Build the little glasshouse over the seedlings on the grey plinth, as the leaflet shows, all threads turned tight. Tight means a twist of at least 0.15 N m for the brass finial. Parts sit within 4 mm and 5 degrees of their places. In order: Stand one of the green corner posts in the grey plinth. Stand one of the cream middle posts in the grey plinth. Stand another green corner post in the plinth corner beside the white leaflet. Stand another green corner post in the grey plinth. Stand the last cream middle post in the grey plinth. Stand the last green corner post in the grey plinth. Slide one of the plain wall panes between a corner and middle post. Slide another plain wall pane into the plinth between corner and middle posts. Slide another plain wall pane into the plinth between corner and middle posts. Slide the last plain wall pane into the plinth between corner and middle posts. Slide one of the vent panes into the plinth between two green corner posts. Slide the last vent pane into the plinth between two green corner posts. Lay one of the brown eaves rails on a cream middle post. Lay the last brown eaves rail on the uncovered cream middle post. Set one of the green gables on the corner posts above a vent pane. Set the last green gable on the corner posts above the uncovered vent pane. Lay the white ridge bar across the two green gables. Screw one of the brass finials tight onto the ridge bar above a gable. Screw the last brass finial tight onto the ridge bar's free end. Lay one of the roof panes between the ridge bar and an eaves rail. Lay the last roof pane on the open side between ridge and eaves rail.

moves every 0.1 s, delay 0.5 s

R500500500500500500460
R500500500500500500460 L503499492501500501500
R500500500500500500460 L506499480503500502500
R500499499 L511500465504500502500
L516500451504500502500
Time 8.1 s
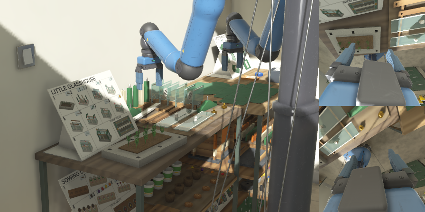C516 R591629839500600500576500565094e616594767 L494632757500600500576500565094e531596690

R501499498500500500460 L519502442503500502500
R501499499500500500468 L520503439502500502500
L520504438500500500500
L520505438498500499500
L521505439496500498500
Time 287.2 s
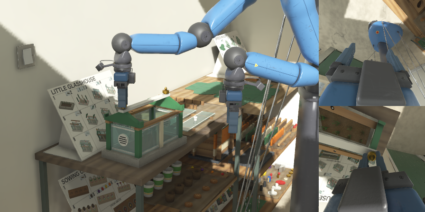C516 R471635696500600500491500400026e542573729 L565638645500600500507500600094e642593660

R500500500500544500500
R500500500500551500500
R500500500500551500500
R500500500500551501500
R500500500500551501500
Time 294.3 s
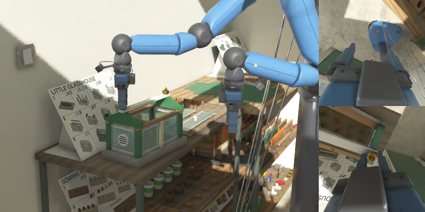C516 R470635695500600500497500400036e543573729 L564638645500600500507500600094e642593660

hold
R500500500500522500500
R500500500500544500500
R500500500500552500500
R500500500500552500500
R500500500500552500500
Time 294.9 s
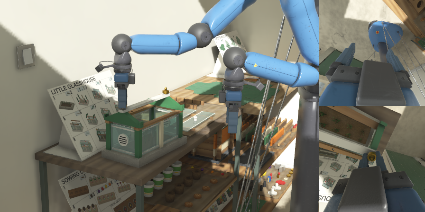C516 R470635695500600500497500400026e543573729 L564638645500600500507500600094e642593660

R500500500500552500500
R500500500500552500500
R500500500500552500500
R500500500500552500500
R500500500500552500500
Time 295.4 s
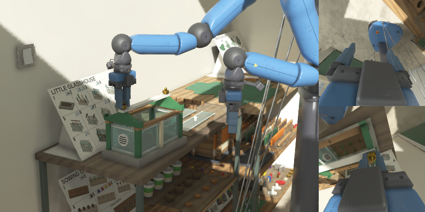C516 R470635695500600500418500443026e543573729 L564638645500600500507500600094e642593660

R500500500500552500500
R500500500500552500500
R500500500500551500500
R500500500500552500500
R500500500500552500500
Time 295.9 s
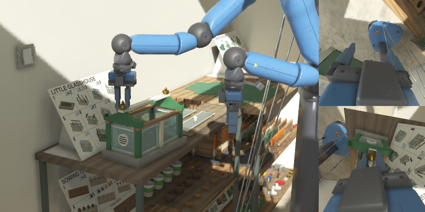C516 R470635695500600500404500528026e543573729 L564638645500600500507500600094e642593660

R500500500500552500500
R500500500500552500500
R500500500500552500500
R500500500500552500500
R500500500500552500500
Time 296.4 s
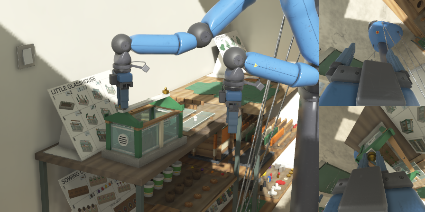C516 R470635695500600500471500596026e542573729 L564638645500600500507500600094e642593660

R500500500500552500500
R500500500500552500500
R500500500500552500500
R500500500501552500500
R500500501501552500500
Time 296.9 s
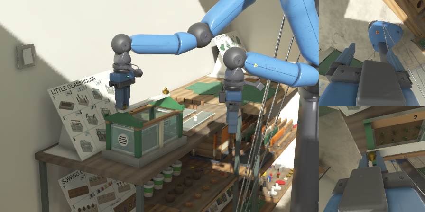C516 R470635695500600500572500570026e542573729 L564638645500600500507500600094e642593660

R500500501500552500500
R500500500500552500500
R500501500500548500510
R500500500500530500500
hold
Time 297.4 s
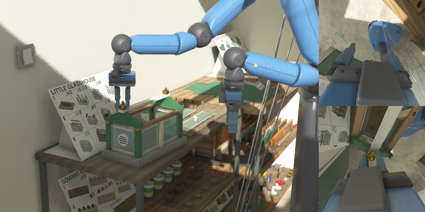C516 R470636695500600500599500488026e542573729 L564638645500600500507500600094e642593660

hold
R500500500500500500500
hold
R501500500500496500500
R501500500500477500500
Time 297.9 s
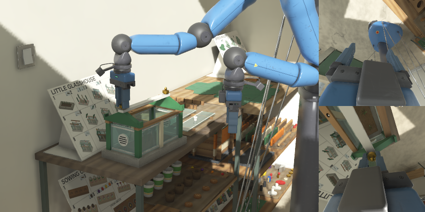C516 R470636695500600500563500423026e542573729 L564638645500600500507500600094e642593660

R500500500500456500500
R500500500500447500500
R500500500500446500500
R500500500500445500500
R500499500500445500500
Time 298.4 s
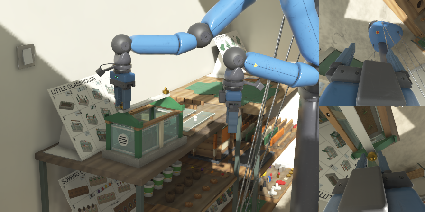C516 R470636695500600500568500427036e543573729 L564638645500600500507500600094e642593660

R500499500500446500500
R500500500500446499500
R500500500500446499500
R500500500500445500500
R500500501500445500500
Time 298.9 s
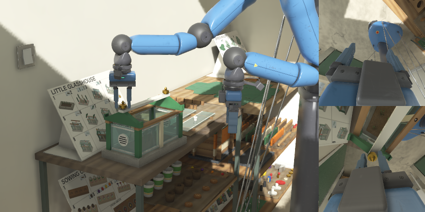C516 R470636695500600500598500519036e543573729 L564638645500600500507500600094e642593660

R501500500500446500500
R500499500500446500500
R500500500500445500500
R500500500500445500500
R501500500500446499500
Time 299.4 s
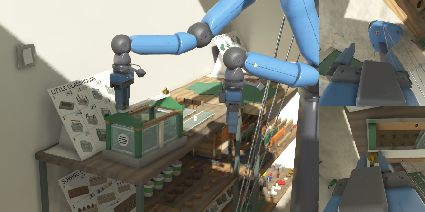C516 R470636695500600500533500594036e542573729 L564638645500600500507500600094e642593660

R500500500500446499500
R500500500500445500500
R500499500500446500500
R500499500500446500500
R500500500500445500500
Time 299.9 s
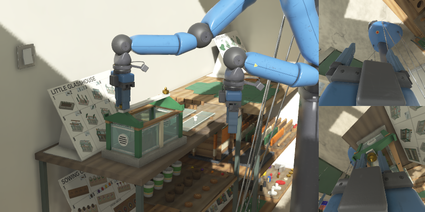C516 R470636695500600500435500576036e543573729 L564638645500600500507500600094e642593660

R500500500500445500500
R500500500500446500500
R500500500500446500500
R501500500500445500500
R501500500500449500500
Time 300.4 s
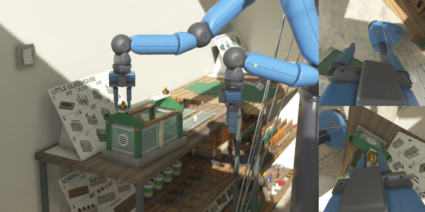C516 R470636695500600500402500482036e542572729 L564638645500600500507500600094e642593660

R500500500500469500500
R500500500500489500500
hold
R500499501500500500465
hold
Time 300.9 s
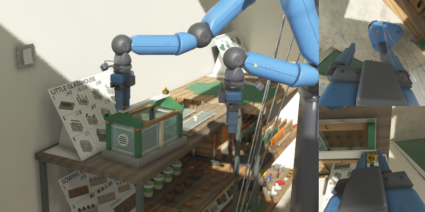C516 R470636695500600501465500406036e543573729 L564638645500600500507500600094e642593660

R500500500
hold
hold
hold
hold
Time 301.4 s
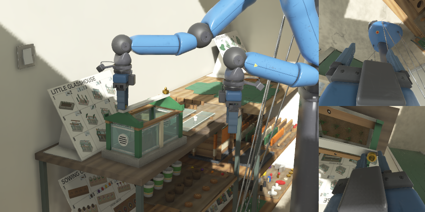C516 R470636695500600501483501401035e543573729 L564638645500600500507500600094e642593660

hold
R500500500500524500500
R500500500500547500500
R500500500500554500500
R500500500499554500500
R500500500499554500500
R500500500500555500500
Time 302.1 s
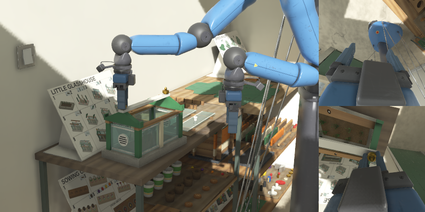C516 R470636695500600501478501402026e543573729 L564638645500600500507500600094e642593660

R500500500500555500500
R500500500500554500500
R500500500500554500500
R500500500500555500500
R500500500500555500500
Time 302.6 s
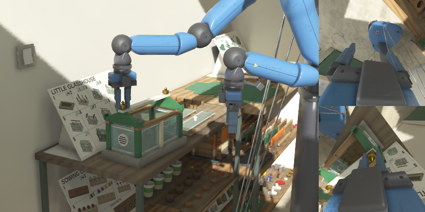C516 R470636695500600500405500468026e543573729 L564638645500600500507500600094e642593660

R500500500500555501500
R500500500500554501500
R500500500500554500500
R500500500500555500500
R500500500501555500500
